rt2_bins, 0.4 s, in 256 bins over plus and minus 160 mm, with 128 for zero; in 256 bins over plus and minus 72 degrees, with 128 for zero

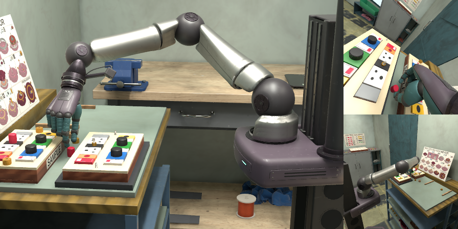R 609 -8 60, 0 0 -100, 38 93 0, 15, tips 15 26 125, 15 68 125, 7 44 74, -10 40 66, -21 39 59. Base. Camera 509 1387 547, -12 -95 -29, -99 12 0

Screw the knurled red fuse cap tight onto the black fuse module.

0 128 128 118 128 128 128 216 128 128 128 128 128 128 128 128 128 128 128 128 128 128 128 128 128 128
